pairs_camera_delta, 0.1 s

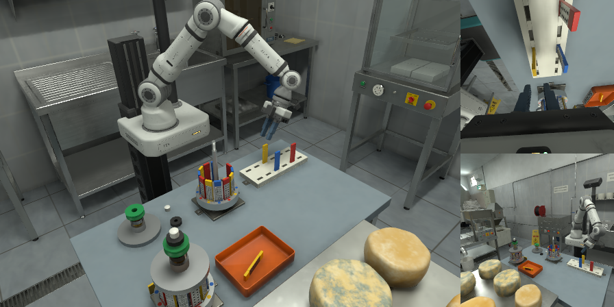R 139 -71 1255, -37 90 24, 58 43 -69, 24. Base. Camera 777, -4 -84 -54

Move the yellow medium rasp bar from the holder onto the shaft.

position x=+1 y=+10 z=+7 rotation rx=-0.4 ry=-1.8 rz=+0.0 | base forward=+0 left=+0 turn_left=+0.0
